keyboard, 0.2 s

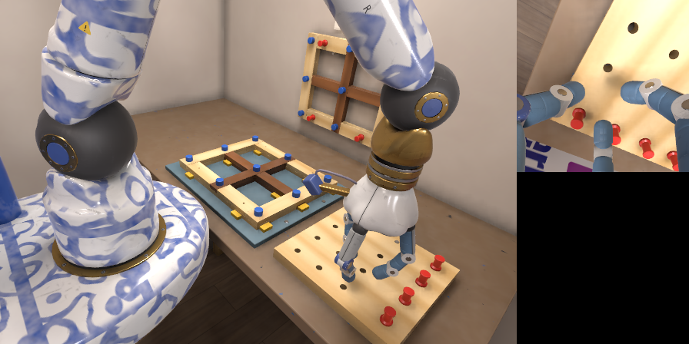R 172 342 328, -1 100 0, 76 1 65, 36, tips 0 -26 146, 22 13 146, -23 13 147. Base. Camera 1276, 3 51 86, 100 -6 0

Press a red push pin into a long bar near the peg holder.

> d23 f6 s27 x1
